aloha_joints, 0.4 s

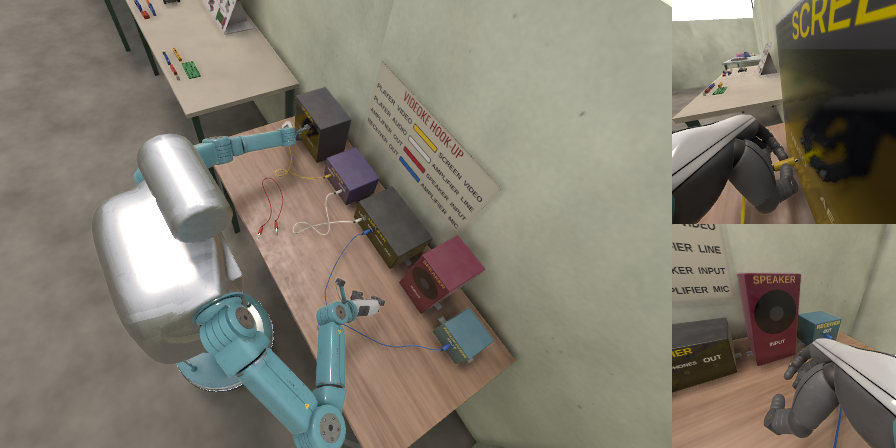R joints 42 70 -62 129 9 -62 133, 493 -279 116, 45 46 -77, 71 -71 0, 15, tips 18 26 106, 17 68 108, 7 44 74. L joints 55 35 -42 50 4 -61 126, 665 518 40, 58 4 -81, 6 -100 0, 0, tips 17 -35 106, 19 -55 108, 6 -45 63. Torso joints 290. Base. Camera 100 -453 1196, 35 36 -86, 85 -52 13
[0.956, 0.612, -0.734, 0.879, 0.069, -1.072, 2.191, 0.00, 0.017, -0.035, 0.106, 0.019, -0.055, 0.108, 0.006, -0.045, 0.063, 0.734, 1.227, -1.080, 2.254, 0.156, -1.078, 2.322, 0.16, 0.018, 0.026, 0.106, 0.017, 0.068, 0.108, 0.007, 0.044, 0.074, 0.290, 0.000, 0.000, 0.000]

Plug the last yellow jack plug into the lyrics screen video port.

[1.007, 0.564, -0.740, 0.784, 0.056, -1.035, 2.177, 0.00, 0.020, -0.053, 0.096, 0.022, -0.037, 0.097, 0.006, -0.045, 0.063, 0.735, 1.225, -1.080, 2.248, 0.158, -1.075, 2.320, 0.16, 0.018, 0.026, 0.106, 0.017, 0.068, 0.108, 0.006, 0.044, 0.073, 0.290, 0.000, 0.000, 0.000]
